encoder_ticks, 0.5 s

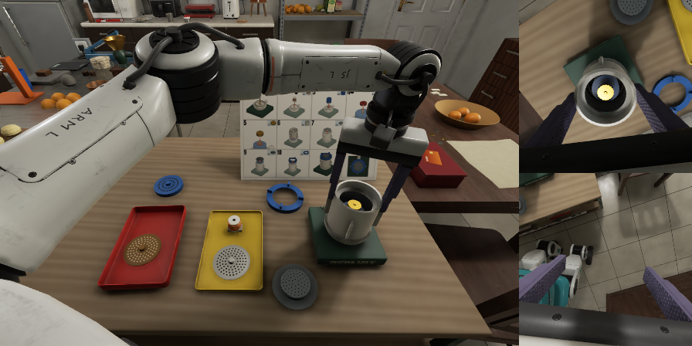R joints 7 137 24 105 -35 101 -152, 301 -322 403, 0 0 -100, 0 -100 0, 128. L joints 101 4 -101 60 -75 87 -119, 545 12 142, 0 0 -100, -11 99 0, 92. Torso joints 372. Base. Head 27 41. Camera 145 38 510, 67 34 -66, 45 -89 0
2133,3604,2317,3242,1644,3198,317,128,3197,2098,901,2734,1191,3037,691,92,372,0,0,2048,2354,2514

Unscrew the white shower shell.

2133,3605,2317,3240,1645,3199,316,128,3208,2096,882,2734,1210,3027,895,82,371,0,0,2048,2354,2514
